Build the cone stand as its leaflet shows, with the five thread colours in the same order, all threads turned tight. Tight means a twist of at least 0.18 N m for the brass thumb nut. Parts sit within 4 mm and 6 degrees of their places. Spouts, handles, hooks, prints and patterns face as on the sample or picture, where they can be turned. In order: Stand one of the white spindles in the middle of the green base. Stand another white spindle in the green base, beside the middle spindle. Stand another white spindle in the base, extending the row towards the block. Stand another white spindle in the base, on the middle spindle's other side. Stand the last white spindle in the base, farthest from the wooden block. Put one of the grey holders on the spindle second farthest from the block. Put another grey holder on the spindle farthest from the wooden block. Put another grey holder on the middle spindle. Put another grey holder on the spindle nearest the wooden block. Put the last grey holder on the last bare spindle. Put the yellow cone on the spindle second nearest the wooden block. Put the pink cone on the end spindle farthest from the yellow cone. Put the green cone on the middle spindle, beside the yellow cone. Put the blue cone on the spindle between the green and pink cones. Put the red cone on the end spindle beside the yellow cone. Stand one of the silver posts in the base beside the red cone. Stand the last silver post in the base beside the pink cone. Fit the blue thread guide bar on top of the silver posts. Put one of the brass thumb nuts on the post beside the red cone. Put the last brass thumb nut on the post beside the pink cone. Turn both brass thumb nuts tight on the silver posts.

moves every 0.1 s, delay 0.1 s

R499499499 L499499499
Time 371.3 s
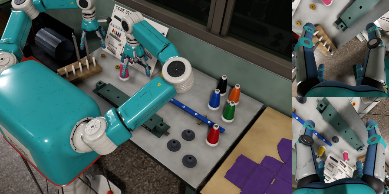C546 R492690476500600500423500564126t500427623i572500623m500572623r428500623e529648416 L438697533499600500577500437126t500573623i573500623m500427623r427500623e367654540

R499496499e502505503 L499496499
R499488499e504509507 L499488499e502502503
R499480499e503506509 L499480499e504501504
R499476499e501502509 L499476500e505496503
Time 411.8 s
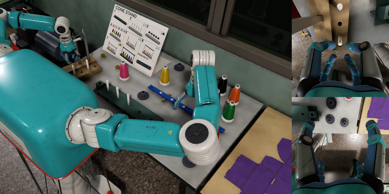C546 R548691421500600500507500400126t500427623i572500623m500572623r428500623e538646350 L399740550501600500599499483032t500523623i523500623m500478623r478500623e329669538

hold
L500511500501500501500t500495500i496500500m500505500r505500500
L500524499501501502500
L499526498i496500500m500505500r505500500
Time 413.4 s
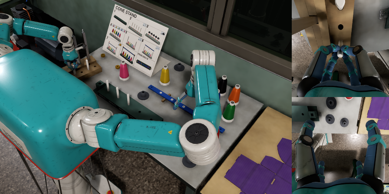C546 R548691421500600500507500400126t500427623i572500623m500572623r428500623e538646350 L399754550499600500598501483006t500510623i510500623m500490623r491500623e332676538

L500490499t500478485e501491501
L500480500i472500478m500532475e497488500
L500472499e495487499
L504467494e498486500
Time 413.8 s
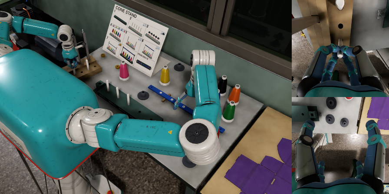C546 R548691421500600500507500400126t500427623i572500623m500572623r428500623e538646350 L399748550500600500598501483005t500509623i510500622m500491623r491500623e331672538

L511465487e504487502
L519469478e512491505
L526474471
L529481466
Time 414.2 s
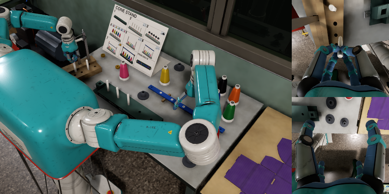C546 R548691421500600500507500400126t500427623i572500623m500572623r428500623e538647350 L405735543499600501598501483005t500509623i510500622m500491623r491500623e336668540

L531488463
L529494465
L524496471
L515497480
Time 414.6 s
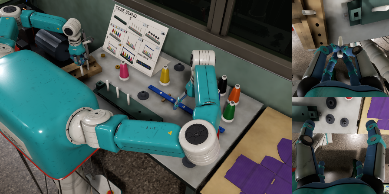C546 R548691421500600500507500400126t500427623i572500623m500572623r428500623e538647350 L418730529499600501598501483005t500509623i510500622m500491623r491500623e350671543

L506498491
hold
hold
hold
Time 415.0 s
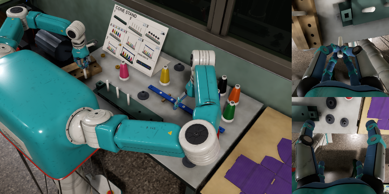C546 R548691421500600500507500400126t500427623i572500623m500572623r428500623e538647350 L421730525499600501598501483005t500509623i510500622m500491623r491500623e352671544

Li473500479m501532474 B503500496
B511500483
B522499463
R502500500 B532498447
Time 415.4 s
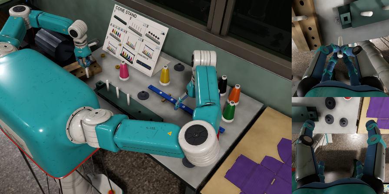C546 R551690418500600500503500400126t500427623i572500623m500572623r428500623e538647348 L429730528500600501598500478005t500509623i510500622m500491623r491500623e361671550

L503500500 B537498440
L502499500 B537497441
B533495451
L499498499 B526493473
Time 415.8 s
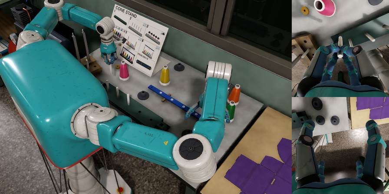C546 R559691401500600500482500402126t500427623i572500623m500572623r428500623e531647335 L462730534499600501591501458005t500509623i510500622m500491623r491500623e400671569

Li473499480m501532474r532499475 B514492499
R498498501 L496499500i473499480m501532474r532499475
L494497499500499499500i473499480m501532474r532499475
Li473499480m501533474r532499475
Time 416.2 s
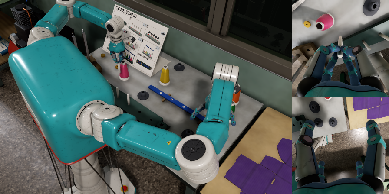C546 R561691404500600500482500402126t500427623i572500623m500572623r428500623e534647338 L464730536500600501591501459005t500509623i510500622m500491623r491500623e402671571

Li473499480m501533474r532499475
Li473499480m501533474r532499475
Lt501478484i473499480m502533473r532499474
Lt501478484i473499480m502533473r532499474
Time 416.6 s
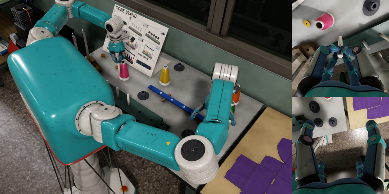C546 R562691404500600500482500402126t500427623i572500623m500572623r428500623e534647337 L465730536500600501591501459005t500509623i510500622m500491623r491500623e402671571

Lt501478484i473499480m502533473r532499474
Lt501478484i474499480m502533473r532499474
Li474499480m502533473r532499474 B500500500
L503497492i474499480m502533473r532499474
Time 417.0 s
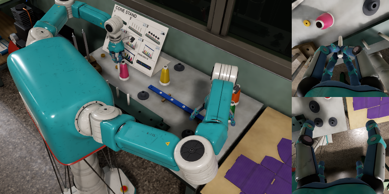C546 R562691404500600500482500402126t500427623i572500623m500572623r428500623e534647337 L464730536500600501591501459005t500509623i510500622m500491623r491500623e401671571

L510495480500499500500i474499480m502533473r532499474
L518495470500497500500t501478484i474499480m502533473r532499474
L523496463500496500500t501478485i474499481m502533473r532499474
L524499459500495500500t501478485i474499481m502533473r532499474
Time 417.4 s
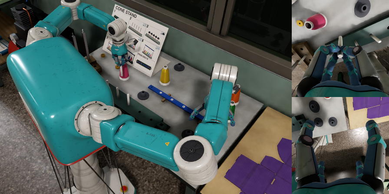C546 R562691403500600500482500402126t500427623i572500623m500572623r428500623e534647337 L472729525500600501593501463005t500509623i510500622m500491623r491500623e414673568

L523503457500494500500t501478485i474499481m502533473r532499474
L522507457500494499500t501478484i474499481m502533473r532499474
L520510457499495499500t501478484i474499481m502533473r532499474
L519511456499495499500t501478484i474499481m502533473r532499474
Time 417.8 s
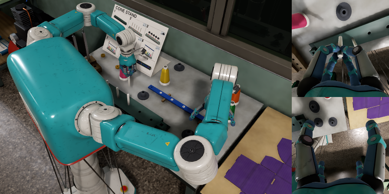C546 R562691403500600500482500402126t500427623i572500623m500572623r428500623e534647337 L482732506500600500596500471005t500509623i510500622m500491623r491500623e433678559

L517512456500495500500t501478484i474499481m502533473r532499474
L517512457500495500500t501478485i474499481m502533473r532499474
L516513459499495500500t501478485i474499482m502533473r532499474
L513513466500496499500t501478485i474499482m502533473r532499474
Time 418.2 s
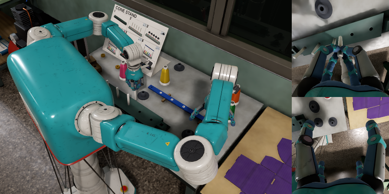C546 R562691403500600500482500402126t500427623i572500623m500572623r428500623e534647337 L490738488499600500598501478005t500509623i510500622m500491623r491500623e447683546

L509513475500498499500t501478485i474499482m503533473r532499474
L505510485t501478484i474499481m503533472r532499474
Lt501478484i474499481m503533472r532499474
Lt501478484i474499481m503533472r532499474
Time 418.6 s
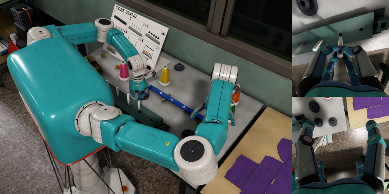C546 R562691403500600500482500402126t500427623i572500623m500572623r428500623e534647337 L493742480500600500598500480005t500509623i510500623m500491623r491500623e452686540

Lt501478484i474499481m503533472r532499473
Lt501478484i474499481m503533472r532499473
L500500500t501478484i474499481m503533472r532499474
L500503500t501478484i474499481m503533472r532499474
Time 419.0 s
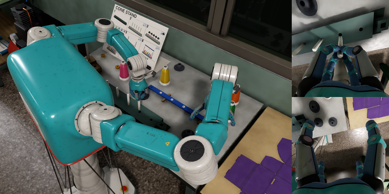C546 R562691403500600500482500402126t500427623i572500623m500572623r428500623e534647337 L493742481500600500598500480005t500509623i510500623m500491623r491500623e451686540

L500504499501500500500t501478484i474499481m503533472r532499474
L500504499t501478484i474499481m503533472r532499474
L500504500501500500500t501478484i474499481m503533472r532499474
L500505500t501478484i474499481m503533472r532499474
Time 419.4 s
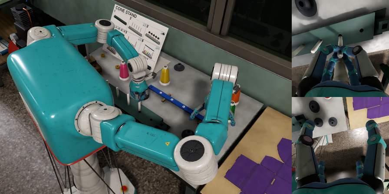C546 R562691403500600500482500402126t500427623i572500623m500572623r428500623e534647337 L493745480500600501598500480005t500509623i510500623m500491623r491500623e452687539

L499505500t501478485i474498482m503533472r532499474
L499504500t501478485i474498482m503533472r532499474
L499504500t501478484i474498481m503533471r532499474
L500504500t501478484i474498481m503533471r532499474
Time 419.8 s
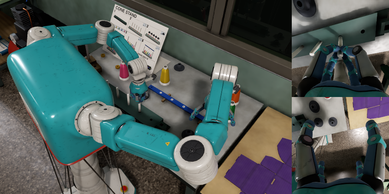C546 R562691403500600500482500402126t500427623i572500623m500572623r428500623e534647337 L493747481500600501598500480005t500509623i510500623m500491623r491500623e451688539

L500505499t501478484i474498481m503533471r532499474
L499505499t501478484i474498481m503533471r532499474
L499506500t501475481i471499477m503536467r535499469
L499506500t501473479i468499473m503538462r537499465
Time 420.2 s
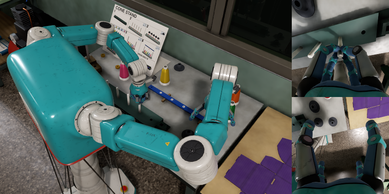C546 R561691403500600500482500402126t500427623i572500623m500572623r428500623e534647337 L493749481500600501598500480005t500509623i510500622m500491623r491500623e451689539

L499507500t501471476i465499469m502540457r539499460
L499509500t501471476i465499469m502540457r539499460
L499510500t501471476i465499469m502540458r539499461
L499510500t501471476i465499469m502540458r539499461
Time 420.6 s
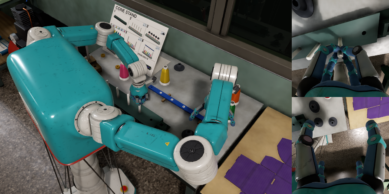C546 R561691403500600500482500402126t500427623i572500623m500572623r428500623e534647337 L493751480501600501598500480005t500509623i510500622m500491623r492500623e451690538

L499509501t501471476i465499469m502540458r539499461
L499509501t501471476i465499469m502540458r539499461
L498510500t501471476i465499469m502540458r539499461
L498510500t501471476i465499469m503540458r539499461
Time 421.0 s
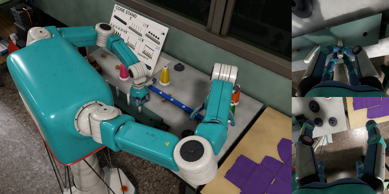C546 R561691403500600500482500402126t500427623i572500623m500572623r428500623e534647337 L493754480500600501598500480005t500509623i510500622m500491623r492500623e451691538

L499510500t501471476i465499469m503540458r539499461
L499511501t501471476i465499469m503540458r539499461
L499513501i464500465m500539462
L500499500500500500500
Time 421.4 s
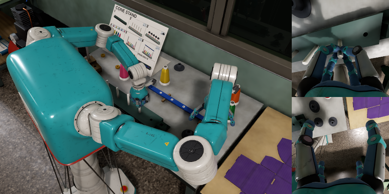C546 R561691403500600500482500402126t500427623i572500623m500572623r428500623e534647337 L493754480501600501598499480004t500509622i509500622m500491623r492500623e451692538

L499499501
hold
L499500500
hold
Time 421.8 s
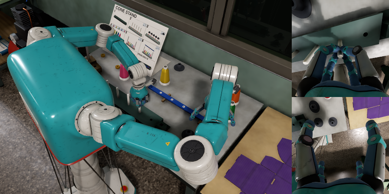C546 R561691403500600500482500402126t500427623i572500623m500572623r428500623e534647337 L493754480501600501598499479005t500509622i509500622m500491623r491500623e451692538

hold
L499501500501499501500t500476482i469500474m500534471r534500471
Lt500490494i486500492m500515491r515500491
Lt500501500i501500500m500499500r499500500
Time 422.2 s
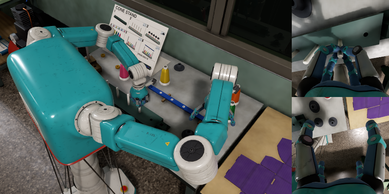C546 R562691403500600500482500402126t500427623i572500623m500572623r428500623e534647337 L493754480500600502598500480005t500509623i510500622m500491623r491500623e451691538

L499500501t500502500i502500500m500498500r498500500
Lt500503500i502500500m500497500r498500500
L499497500t500503500i503500500m500497500r497500500
L499485500t500511500i511500500m500488500r488500499
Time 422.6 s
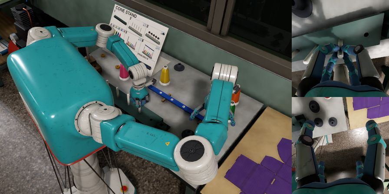C546 R562691403500600500482500402126t500427623i572500623m500572623r428500623e534647337 L493754481500600502598501480012t500513623i513500622m500487623r488500623e451691538

L498474501m500490500r488500499
L493475506t500507500i507500501r491500500
L488480513i503500501
L479485523
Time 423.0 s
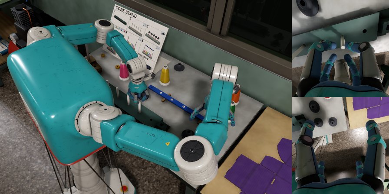C546 R562691403500600500482500402126t500427623i572500623m500572623r428500623e534647337 L490744484500600502598500480031t500522623i522500623m500478623r477500623e450686542

L471487531i501500500
L466489536
L465490538
L466491538
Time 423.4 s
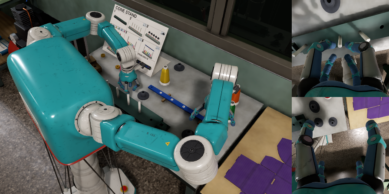C546 R562691403500600500482500402126t500427623i572500623m500572623r428500623e534647337 L477740499500600502598500480032t500522623i523500623m500478623r477500623e435683557

L466492537
L465493537499499500500
L465493538
L465494539
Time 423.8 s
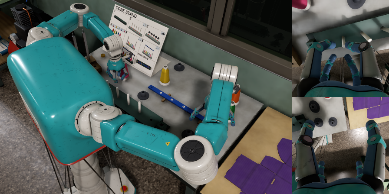C546 R562691403500600500482500402126t500427623i572500623m500572623r428500623e534647337 L461737515501600501598500481032t500522623i523500623m500478623r477500623e413678568

L465495538
L465495538
L465496538
L465499538
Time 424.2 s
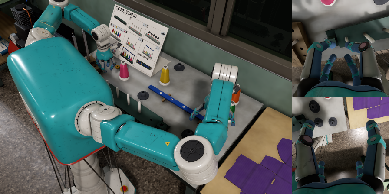C546 R562691403500600500482500402126t500427623i572500623m500572623r428500623e534647337 L446735532500600500598500481032t500522623i523500623m500478623r477500623e387670572

L465501539500499501500
L465503539
L466504539
L466505539
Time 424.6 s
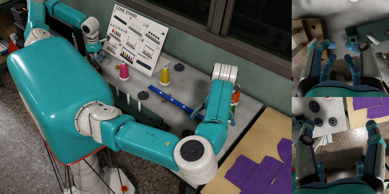C546 R562691403500600500482500402126t500427623i572500623m500572623r428500623e534647337 L431737549500600500598500482032t500522623i523500623m500478623r477500623e365661567

L467504538
L471503532
L478502525
L488501514
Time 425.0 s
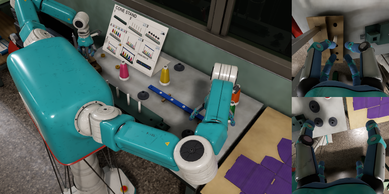C546 R561691403500600500482500402126t500427623i572500623m500572623r428500623e534647337 L418739563500600500598500482032t500522623i523500623m500478623r477500623e353653561

L496500504
hold
hold
L498512498t500495500i495500500m500505500r505500500
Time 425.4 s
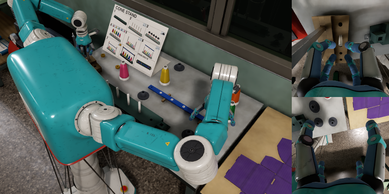C546 R562691403500600500482500402126t500427623i572500623m500572623r428500623e534647337 L417739564500600500598500482032t500522623i523500623m500478623r477500623e353653561

L496525497
L497527497t500495500i495500500m500505500r505500500
L499522499t500495500i495500500m500506500r505500500
L500516499t500495500i495500500m500506500r505500500e505508504
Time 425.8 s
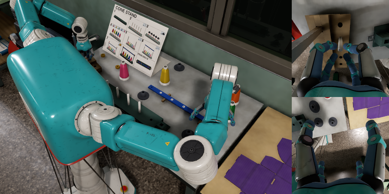C546 R562691403500600500482500402126t500427623i572500623m500572623r428500623e534647337 L417750563500600500598500482020t500516623i518500623m500483623r482500623e355659563

L500512499t500495500i495500500m500506500r505500500e506504504
L500506500t500495500i495500500m500506500r505500500e503503502
L499502500t500495500i495500500m500506500r505500500
Lt500495500i494500500m500506499r506500500
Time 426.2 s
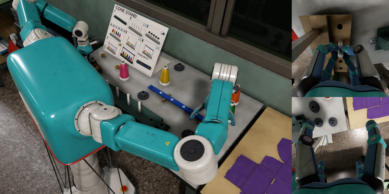C546 R562691403500600500482500402126t500427623i572500623m500572623r428500623e534647337 L416754563500600500598500482009t500511623i512500624m500489624r488500624e356660564

Lt500501500i494500500m500501499r504500500
Lt500497499i497500499m500505498r503500499
Lt500486492i482500488m500522487r519500488
Lt500475483i468500473m500535472r533500473
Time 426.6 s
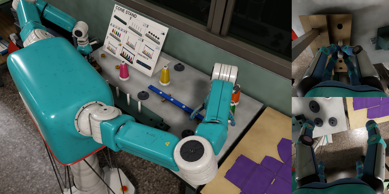C546 R562691403500600500482500402126t500427623i572500623m500572623r428500623e534647337 L416754563500600500598500482007t500510624i510500624m500490624r489500624e356660564

Lt500470475i462500461m500541459r540500460
L500495500r539500461
L500488500i463500463m500540460r538500462
L501479499
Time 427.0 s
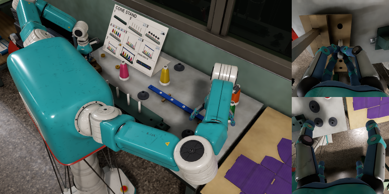C546 R562691403500600500482500402126t500427623i572500623m500572623r428500623e534647337 L417752563500600500598500482005t500509623i508500623m500491624r490500623e356659563

L502472497
L509473491
L521481482
L532487474
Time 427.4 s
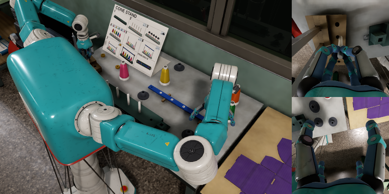C546 R561691403500600500482500402126t500427623i572500623m500572623r428500623e534647337 L421742559500600500598500482005t500509623i508500623m500491624r490500623e356656563

L538490469
L542490466
L543490465e549520515
L543491465e554518511
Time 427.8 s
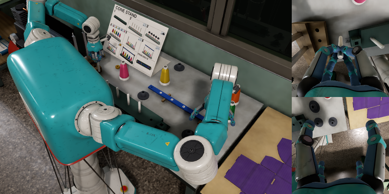C546 R562691403500600500482500402126t500427623i572500623m500572623r428500623e534647337 L439738545500600500598500482005t500509623i508500623m500491624r490500623e374666570

L544492465e557517507
L544492466499501499500
L545492468
L545493469
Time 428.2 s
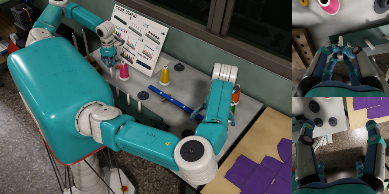C546 R562691403500600500482500402126t500427623i572500623m500572623r428500623e534647337 L459735531500600500598500481005t500509623i508500623m500491624r490500623e400673571

L546494470
L546496470500501500500
L545499469
L541501464
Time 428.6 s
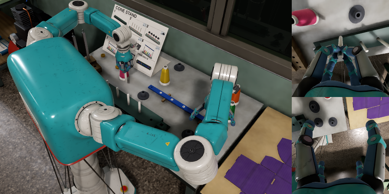C546 R562691403500600500482500402126t500427623i572500623m500572623r428500623e534647337 L480734518500600500598500480005t500509623i508500623m500491624r490500623e424676564

L536503459
L531504454500501499500
L526505451
L523505450
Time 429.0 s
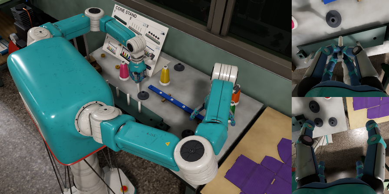C546 R562691403500600500482500402126t500427623i572500623m500572623r428500623e534647337 L494736498500600500598500480005t500509623i508500623m500491624r490500623e444679550

L522505450
L521505450
L519506451500501500500
L516507457
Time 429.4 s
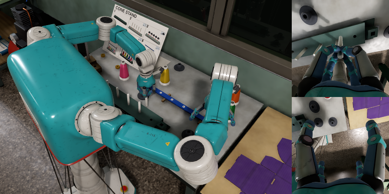C546 R562691403500600500482500402126t500427623i572500623m500572623r428500623e534647337 L504739477500600500598500479005t500509623i508500623m500491624r490500623e458681532

L512509468
L507507481
L502503492
hold
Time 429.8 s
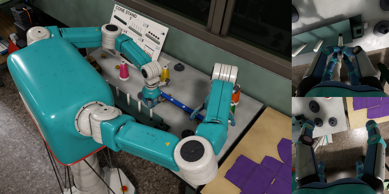C546 R562691403500600500482500402126t500427623i572500623m500572623r428500623e534647337 L508742467500600500598500479005t500509623i508500623m500491624r490500623e462683523

hold
hold
hold
L499500500
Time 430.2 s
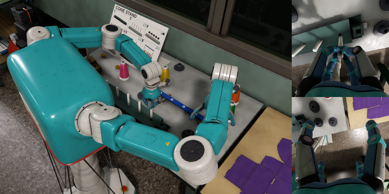C546 R562691403500600500482500402126t500427623i572500623m500572623r428500623e534647337 L508742467500600500598500479005t500509623i508500623m500491624r490500623e462683523

L499502500
L500504500
L500504500500500501500
L500504500
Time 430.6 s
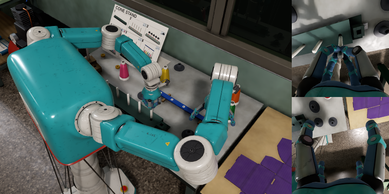C546 R562691403500600500482500402126t500427623i572500623m500572623r428500623e534647337 L508744468499600500598501479005t500509623i508500623m500491624r490500623e462684523

L499504500
L499504500
L499504500500500501500
L500504500
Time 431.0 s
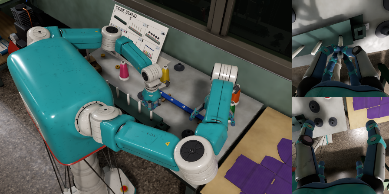C546 R562691403500600500482500402126t500427623i572500623m500572623r428500623e534647337 L508746468498600500598502479005t500509623i508500623m500491624r490500623e462685522

L500504500
L499504500
L499504500
L500505500
